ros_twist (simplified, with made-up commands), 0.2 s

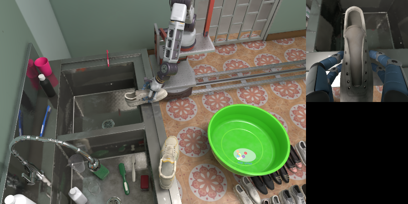R 759 -364 936, -2 -54 -84, -100 2 1, 53, tips 18 -35 145, 18 34 146, -18 40 146, -18 -41 146. Base. Camera 1707 -460 2147, -59 8 -80, 17 99 -2

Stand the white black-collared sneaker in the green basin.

twist: {linear: {x: 0.000, y: 0.037, z: 0.087}, angular: {x: 0.00, y: 0.00, z: 0.00}}
gripper: {position: 0.038}
thumb: {thumb_x: 0.000, thumb_y: 0.000, thumb_z: 0.000}
index: {index_x: 0.000, index_y: 0.000, index_z: 0.000}
middle: {middle_x: 0.000, middle_y: 0.000, middle_z: 0.000}
ring: {ring_x: 0.000, ring_y: 0.000, ring_z: 0.000}
cmd_vel: {linear: {x: 0.000, y: 0.000}, angular: {z: 0.00}}
